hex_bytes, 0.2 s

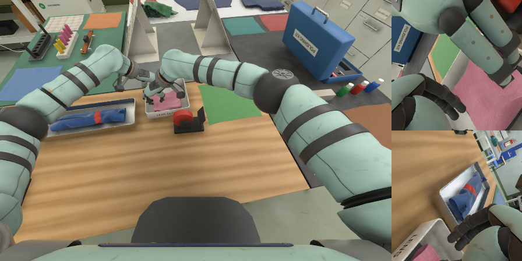R -159 448 408, -5 97 24, -98 0 -20, 24, tips 13 21 104, 18 58 106, 3 58 105. L -183 456 485, -5 97 24, -98 0 -21, 24, tips 13 -21 104, 18 -57 106, 3 -58 105. Base. Head 0 52. Camera 1351, 0 86 51, 100 0 0

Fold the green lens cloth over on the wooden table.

8127166E980D83E85AB1C8008008008008008008008008008107E77097FC8467C5B38800800800800800800800800800800800800800800
